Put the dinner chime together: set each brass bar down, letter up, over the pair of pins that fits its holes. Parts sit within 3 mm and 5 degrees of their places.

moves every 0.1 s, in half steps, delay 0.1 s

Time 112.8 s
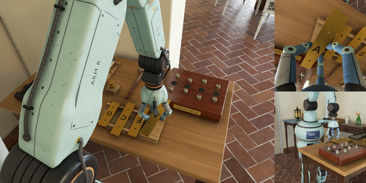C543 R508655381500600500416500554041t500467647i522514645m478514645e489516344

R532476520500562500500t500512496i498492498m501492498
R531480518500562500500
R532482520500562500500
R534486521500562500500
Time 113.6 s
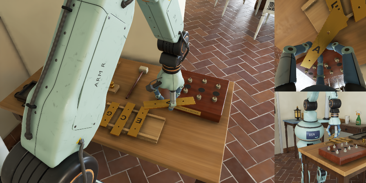C543 R522648390500600500495500600041t500467647i522514645m477514646e492518343

R536494522500562500500
R536496522500562500500
R534498521502562499500
R534498521503562500500
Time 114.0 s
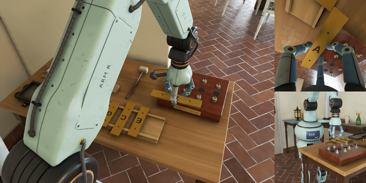C543 R530647395500600500541500591041t500467647i522514645m477514646e496521345

R535498520501562502500
R535498520500562500500
R534498521500562500500
R535498523502562499500
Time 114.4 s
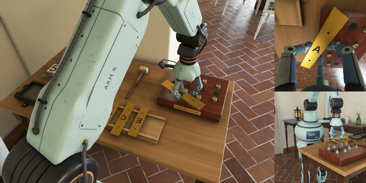C543 R538647399500600500579500562041t500467647i522514645m477514646e499525348

R534498521502562499500
R534498521500562500500
R534498521501560502500
R535498520503562500500
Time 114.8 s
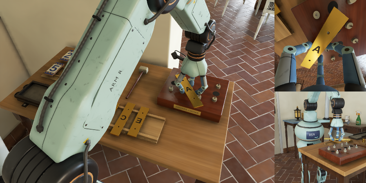C543 R545647404500600500598500520041t500467647i522514645m477514646e503530350

R536498522502564499500
R541498523500562500500
R544500528500556500500
R544506528500540500500
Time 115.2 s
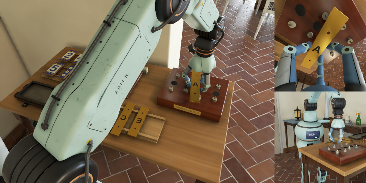C543 R554647410500600500596500473041t500467647i522514645m477514646e507536353

R539512525502522499500
R527516517502510499500
R515514508
R507510505
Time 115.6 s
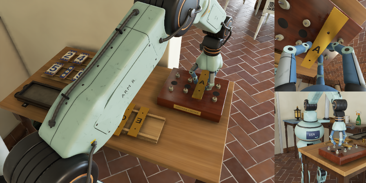C543 R561650414500600500591500458041t500467647i522514645m477514646e511545356

R501506502
R500504500
hold
hold
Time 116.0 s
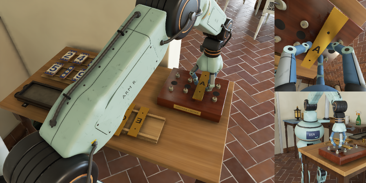C543 R561652415500600500591500458041t500467647i522514645m477514646e512546357

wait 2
R500500500
R500502497
R502504496500498500500
R502502499
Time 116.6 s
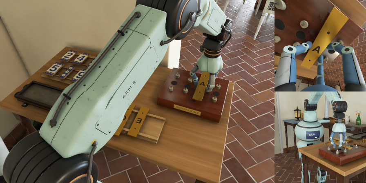C543 R562652415500600500591500458041t500467647i522514645m477514646e512547357

R500504500
R500508500
R500510500
R500510500
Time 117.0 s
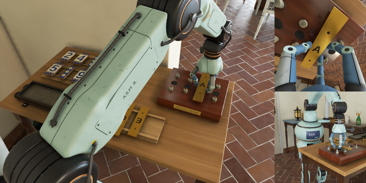C543 R562654414501600500591500459041t500467647i522514645m477514646e513547357

R500508500
R500508500
R500506500
R500504500
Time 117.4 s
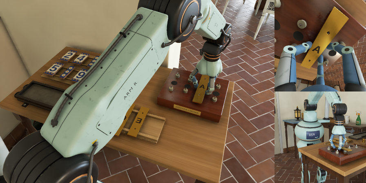C543 R562656414501600500591500459041t500467647i522514645m477514646e513549358

hold
R499500498
hold
hold
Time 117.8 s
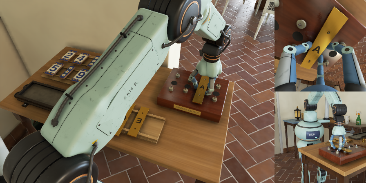C543 R562657414500600500591500459041t500467647i523514645m478514646e513549358

hold
R500500500t500507498i500496499m501496499
Rt500499500i499500500m501500500
Rt500498500i502501500m498501500
Rt500496500i504502500m496502500
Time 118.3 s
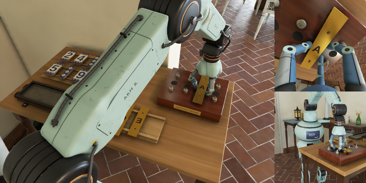C543 R562657414500600500591500459043t500465647i523515645m478514646e513549358

Rt500495499i508503500m491504500
Ri508503501m491504501
Rt500501500m494502501
Rt500502500
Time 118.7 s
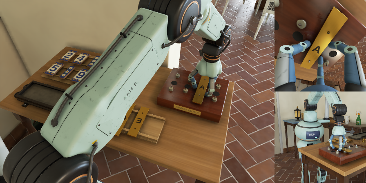C543 R562657414500600500591500459057t500460646i530518646m470518646e513549358

R500494500m499500500
R497482500
R483466496
R461454491
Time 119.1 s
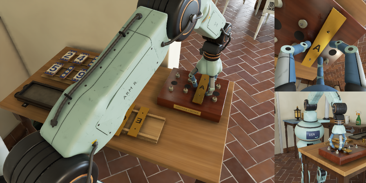C543 R561654414500600500591500459058t500463646i532518646m468518646e513548357

R432456487
R400470480
R383486475498498501500
R377494475
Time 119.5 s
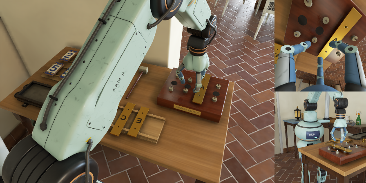C543 R544646410501600500591499459058t500463646i532518646m468518646e504534354

R377498475500498503500
R379500474
R379500474
R379500474498498501500
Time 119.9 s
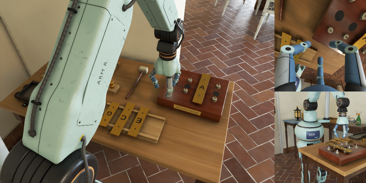C543 R517646404501600500592500460058t500463646i532518646m468518646e491522350

R376500473
R376500473500498503500
R376500473500498503500
R380502475
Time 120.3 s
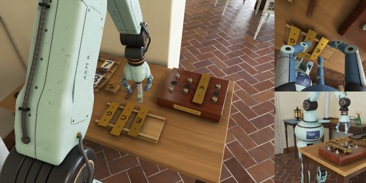C543 R490646398500600500592500462058t500463646i532518646m468518646e479515347

R390512477501498502500
R405528480
R433542486
R460552492
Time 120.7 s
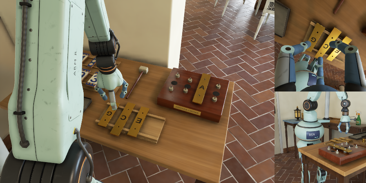C543 R468650393501600501593500463058t500463646i532518646m468518646e469513346

R482546497498498501500
R494534500
R497522500
R500512500
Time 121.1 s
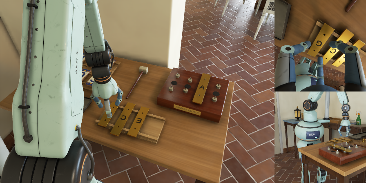C543 R464659392500600500593500463058t500463646i532518646m468518646e467518353

R500506500
R500504500
hold
R500502500
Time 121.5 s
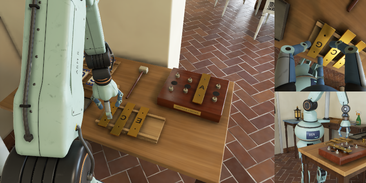C543 R464660392500600500593500463058t500463646i532518646m468518646e467519355

hold
hold
hold
R504508499
R506520498
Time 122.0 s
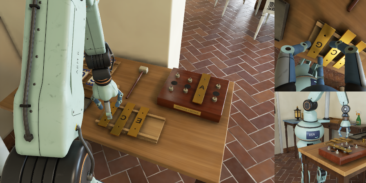C543 R464661392500600500593500464058t500463646i532518646m468518646e467519355

R504528499
R502530499
R500524500
R500516500
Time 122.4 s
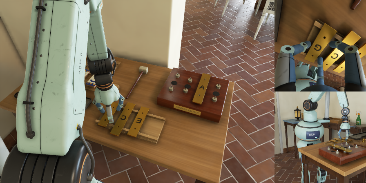C543 R465667392500600500593500464058t500463646i532518646m468518646e468523359

hold
hold
Rt500505500i496498500m504498500
hold
Rt500505500i496498500m504498500
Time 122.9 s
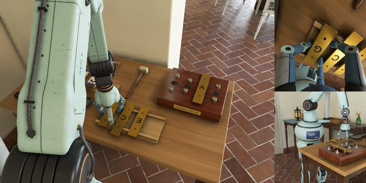C543 R465668392500600500593500463056t500464646i531518646m469518646e468524360

Rt500500501i496497500m504498500
Rt500499500i496497500m504497500
Rt500503499i498498499m502498499
Rt500508497i495496498m505496498
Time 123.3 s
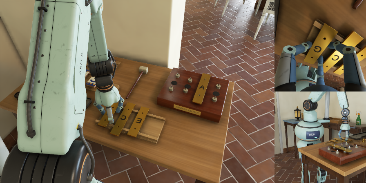C543 R465668392500600500593500463048t500465647i526516647m474516647e468524360

Rt500512497i492494497m508494497
hold
Rt500511497i493493497
Rm505493497
Rt500510497
R500500500
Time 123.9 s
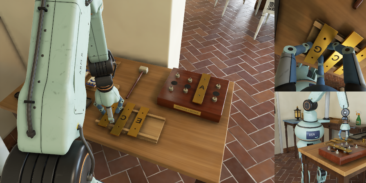C543 R465668392500600500593500463042t500468646i523515646m477515646e468524360

R500498500i496492498m504492498
R500488500
R504474502
R514452504500496500500
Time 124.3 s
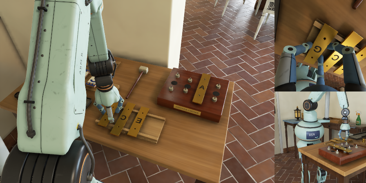C543 R465667392500600500593500463042t500468647i523515646m477515645e468524360

R525434508500488500500
R534434513500470500500i497492498m503492498
R543450517500452500500
R547464518500440500500
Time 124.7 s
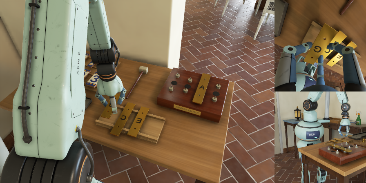C543 R469655394500600500597500474042t500467647i523515646m477515645e470516351

R545474517500438500500
R545480517499440498500
R547484518499438498500i498492498m502492498
R547488518500438500500
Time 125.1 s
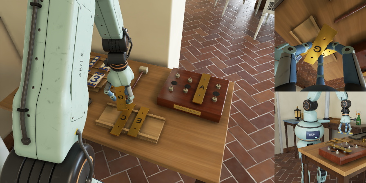C543 R480649398500600500598500520043t500467647i523514646m477514645e474515348

R548490517500438500500
R548492517500438497500
R548494517500438497500
R547496518500438500500
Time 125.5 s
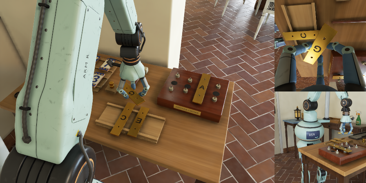C543 R490647402500600500578500562043t500467647i524514646m476514645e478516348

R549498519500440500500
R549500519499438498500
R548500517500438497500
R548498517502438499500
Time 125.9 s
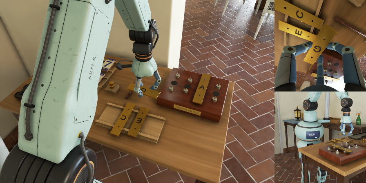C543 R501646406500600500542500591043t500467647i524514646m476514645e483519350

R549498519500438500500
R549498519499438498500
R547500518499438498500
R548498517502438499500
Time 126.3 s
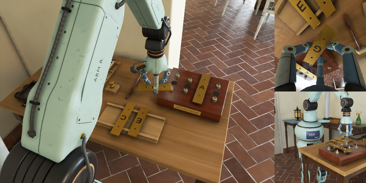C543 R511646410500600500497500600043t500467647i524514646m476514645e488523352

R548498517502438499500
R549498519499438498500
R548500520499438498500
R549500519500438500500
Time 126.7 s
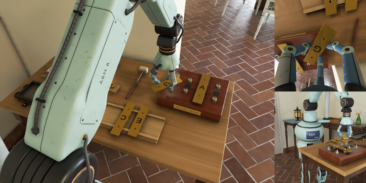C543 R522646414500600500452500588043t500467647i524514646m476514645e492527355

R548498517500438500500
R556498521500442497500
R560502522500448497500
R556508521500466500500
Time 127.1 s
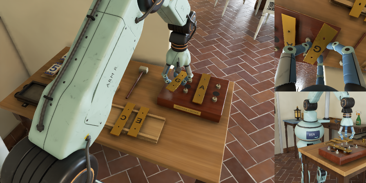C543 R533646418500600500418500557043t500467647i524514646m476514645e498533357

R545512517500484500500
R530516511
R515516506
R504512502
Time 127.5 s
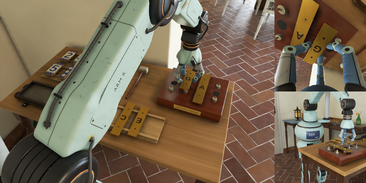C543 R543649422499600500409500542043t500467647i524514646m476514645e503541360

R501506502
R500504500502500499500
hold
hold
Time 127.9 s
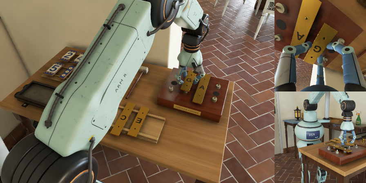C543 R544651422500600500409500542043t500467647i524514646m476514645e504543361

hold
hold
R498502501
R500504503
R500506503t500512496m501493499
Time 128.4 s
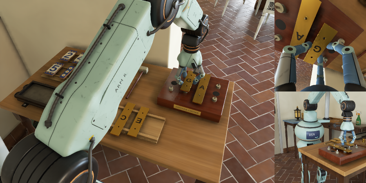C543 R544652423500600500409500542043t500467647i524514646m476514645e504542361

R498506501
R498506501
R500508500
R500510500
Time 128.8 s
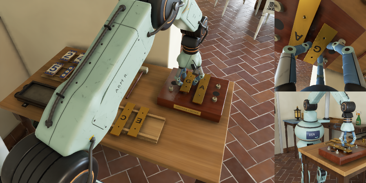C543 R544653423500600500409500542043t500467647i524514646m476514646e504544361

R500510500
R500508500
R500508500
R500506500
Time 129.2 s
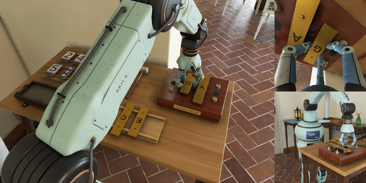C543 R544656423500600500409500542043t500467647i524514646m476514646e504545362

R500504500
R500502500
hold
hold
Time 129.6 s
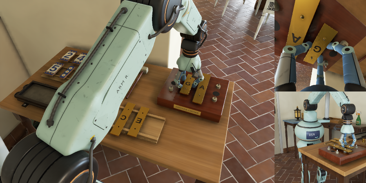C543 R544657423500600500409500542043t500467647i524514646m476514646e504546362

R500502500t500509497i498495499m502495498
Rt500503500i500498500m501498500
Rt500499500i501500500m499501500
Rt500497500i503501500m497502500
Rt500496500i505502500m495502500
Ri504502500
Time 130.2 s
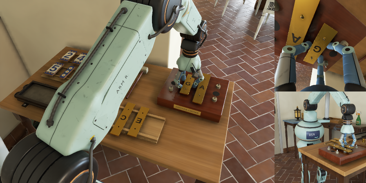C543 R544657423500600500409500542046t500465647i524515646m475515646e505546362

Ri504502500m496502500
Rt500500499i503502500m497502500
R500496500t500501500i503502501
R499488498t500501500m498501501
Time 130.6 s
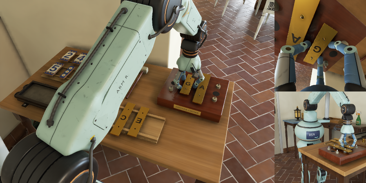C543 R544657423500600500409500542055t500462647i529517646m470517646e505546362

R495476494
R479462484i501500500
R460452471498498501500
R435462453
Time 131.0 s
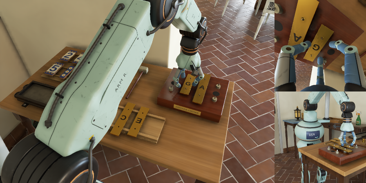C543 R542652421500600501409500542057t500463647i531518647m468519647e503541360

R416478440500498500500
R407490432500496500500
R403496428
R403500430498496501500
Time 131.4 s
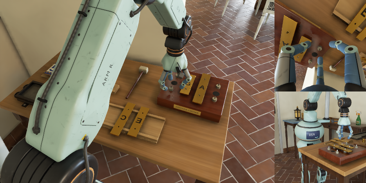C543 R525646409500600501408500540058t500463647i532518647m468519647e494525352

R403500430
R405504431498498501500
R408510434498496501500
R427528447
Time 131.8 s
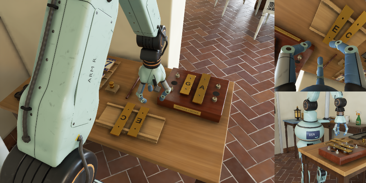C543 R504646393501600501408500538058t500463647i532518647m468519647e484515344

R447546461
R469552479
R484546490
R493534495
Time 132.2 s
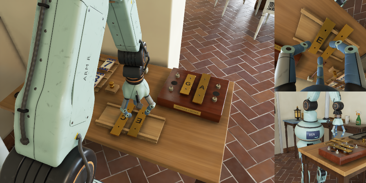C543 R491655384501600500407500537058t500463647i532518647m468519647e481515345

R499524498
R500514500
R500508500
R500504500
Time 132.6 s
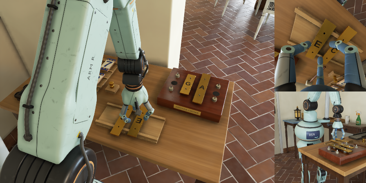C543 R490660383500600500407500537058t500463647i532518647m468519647e482518349

hold
R500502500
hold
hold
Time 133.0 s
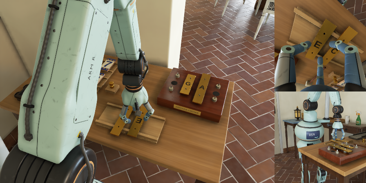C543 R490661383500600500407500537058t500463647i532518647m468519647e482519350

hold
R500508500
R500518500500498500500
R503526500
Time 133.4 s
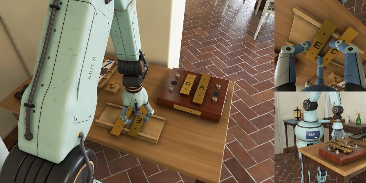C543 R490662383500600500407500537058t500463647i532518647m468519647e482519350

R503528500
R500522500
R500514500
R500506500
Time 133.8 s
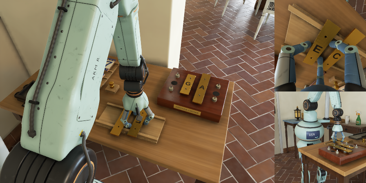C543 R491668383500600500407500536058t500463647i532518647m468519647e484523354

hold
hold
Rt500505500i496498500m505497500
hold
Rt500505500i496498500m505497500
